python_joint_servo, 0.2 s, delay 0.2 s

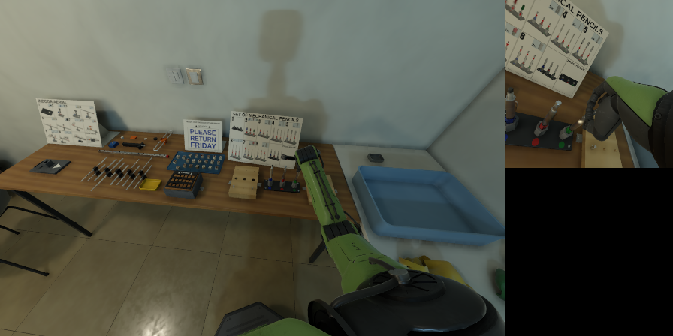R joints 27 25 82 -75 35, 615 -409 148, 7 -5 -100, 77 -63 9, 0, tips 18 40 106, 21 49 107, 7 45 63, -10 43 56. Torso joints 760. Base. Head -17 45. Camera 128 -23 737, 67 -20 -71, -29 -96 0
arm.servo_j([0.471, 0.442, 1.432, -1.302, 0.612])
arm.gripper.move(0.000)
arm.move_thumb(0.018, 0.040, 0.106)
arm.move_index(0.021, 0.049, 0.107)
arm.move_middle(0.007, 0.045, 0.063)
arm.move_ring(-0.010, 0.043, 0.056)
torso.move(0.760)
base.move(0.000, 0.000, 0.000)
head.move(-0.293, 0.791)

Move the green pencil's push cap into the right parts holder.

arm.servo_j([0.471, 0.441, 1.425, -1.299, 0.612])
arm.move_thumb(0.018, 0.044, 0.104)
arm.move_index(0.021, 0.045, 0.104)
arm.move_ring(-0.010, 0.042, 0.056)
